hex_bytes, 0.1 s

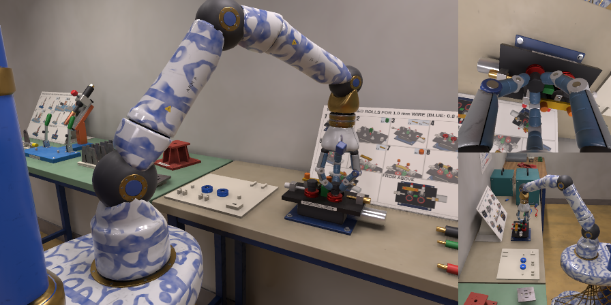R 266 290 753, -1 100 0, -68 -1 74, 20, tips 0 -17 146, 17 9 146, -15 9 146. Base. Camera 389, 0 26 97, 100 2 0

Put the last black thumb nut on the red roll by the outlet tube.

8008008007FB7FAA80F6A800800800800800800800800800800800800
